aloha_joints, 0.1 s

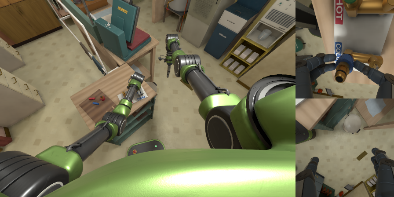R joints 10 57 21 1 -112 2, 689 -328 166, 10 -2 -100, 97 -21 10, 126, tips 0 -75 146, 12 74 147, -12 74 147. L joints -31 28 56 -20 -64 -132, 574 -54 56, -21 -5 -98, 95 20 -22, 36, tips 0 27 129, 12 -26 131, -12 -26 130. Torso joints 795. Base. Camera 96 -16 919, 42 -10 -90, -23 -97 0
[-0.534, 0.486, 0.985, -0.353, -1.125, -2.297, 0.28, 0.000, 0.027, 0.129, 0.012, -0.026, 0.131, -0.012, -0.026, 0.130, 0.177, 0.994, 0.373, 0.022, -1.963, 0.032, 1.00, 0.000, -0.075, 0.146, 0.012, 0.074, 0.147, -0.012, 0.074, 0.147, 0.795, 0.000, 0.000, 0.000]

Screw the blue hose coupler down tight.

[-0.549, 0.537, 0.901, -0.488, -1.353, -1.701, 0.28, 0.000, 0.027, 0.128, 0.012, -0.027, 0.131, -0.012, -0.026, 0.130, 0.177, 0.994, 0.374, 0.022, -1.963, 0.032, 1.00, 0.000, -0.075, 0.146, 0.012, 0.074, 0.147, -0.012, 0.074, 0.147, 0.795, 0.000, 0.000, 0.000]
